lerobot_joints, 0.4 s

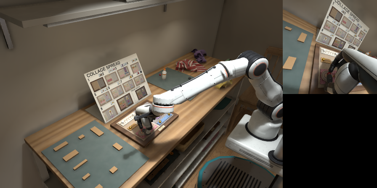R joints -59 36 77 -63 80 77, 518 507 43, 0 0 -100, 91 -42 0, 0, tips 24 51 154, 26 81 156, 9 64 89, -14 62 79, -31 60 72. Torso joints 379. Base. Camera 9 1129 790, 54 -64 -54, -75 -66 3
{"j1.pos": -59.0, "j2.pos": 36.1, "j3.pos": 77.4, "j4.pos": -63.4, "j5.pos": 80.1, "j6.pos": 77.3, "grip.pos": 0, "thumb_x.pos": 24.1, "thumb_y.pos": 50.6, "thumb_z.pos": 154.5, "index_x.pos": 26.2, "index_y.pos": 80.7, "index_z.pos": 156.5, "middle_x.pos": 9.1, "middle_y.pos": 63.7, "middle_z.pos": 89.0, "ring_x.pos": -14.2, "ring_y.pos": 61.5, "ring_z.pos": 79.4, "little_x.pos": -31.1, "little_y.pos": 59.6, "little_z.pos": 72.0, "t1.pos": 379.3, "forward.pos": 0.0, "left.pos": 0.0, "turn_left.pos": 0.0}

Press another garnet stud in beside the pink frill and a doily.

{"j1.pos": -59.0, "j2.pos": 36.5, "j3.pos": 77.8, "j4.pos": -63.3, "j5.pos": 79.4, "j6.pos": 78.2, "grip.pos": 0, "thumb_x.pos": 24.0, "thumb_y.pos": 54.4, "thumb_z.pos": 152.7, "index_x.pos": 26.1, "index_y.pos": 76.8, "index_z.pos": 154.6, "middle_x.pos": 9.0, "middle_y.pos": 63.7, "middle_z.pos": 89.7, "ring_x.pos": -14.2, "ring_y.pos": 61.7, "ring_z.pos": 79.0, "little_x.pos": -30.2, "little_y.pos": 58.6, "little_z.pos": 72.9, "t1.pos": 379.2, "forward.pos": 0.1, "left.pos": 0.2, "turn_left.pos": 0.0}
